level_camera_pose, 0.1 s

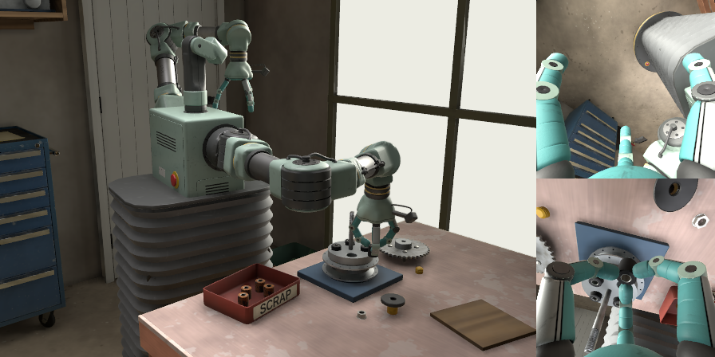R 260 514 1243, 3 99 16, -93 8 -37, 20, tips 0 -17 131, 17 9 132, -15 9 131. L -100 238 1855, 0 100 0, 51 0 -86, 142, tips 0 82 147, 71 -41 147, -71 -41 147. Base. Camera 636, 0 26 97, 100 0 0
R565628561503599516407508463020t500500500i500500500m500500500 L475560714500600500551500414142t500500500i500500500m500500500 B500500500

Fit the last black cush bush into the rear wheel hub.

R556627570501599517409508459005t500512492i480490483m515489488
